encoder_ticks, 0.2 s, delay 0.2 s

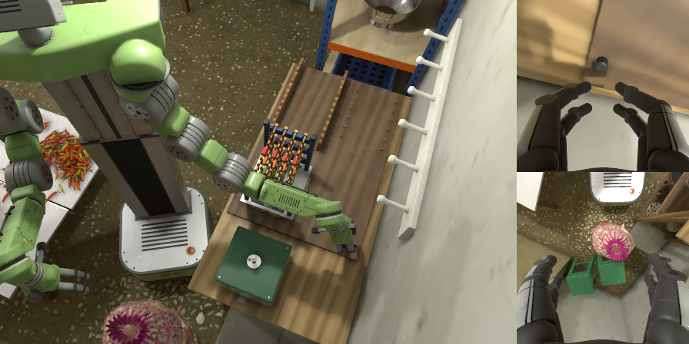R joints -9 -31 91 58 106 164 24, 440 -125 258, 0 0 -100, 0 100 0, 126, tips 18 -74 147, 18 74 147, -18 74 147, -18 -74 147. L joints 58 27 11 56 147 85 87, 375 752 86, 9 40 -91, -98 20 0, 33, tips 18 24 147, 18 -24 146, -18 -24 146, -18 25 146. Torso joints 803. Base. Camera 731 400 1373, -45 6 -89, 14 99 -1
1947,1700,3083,2707,3253,3919,2326,126,18,-74,147,18,74,147,-18,74,147,-18,-74,147,2709,2360,2178,2684,3716,3012,3038,33,18,24,147,18,-24,146,-18,-24,146,-18,25,146,803,0,0,2048

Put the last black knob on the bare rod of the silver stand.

1946,1701,3083,2706,3252,3919,2327,126,18,-74,147,18,74,147,-18,74,147,-18,-74,147,2701,2368,2156,2666,3715,2967,3091,33,18,24,147,18,-25,146,-18,-25,146,-18,25,146,803,0,0,2048
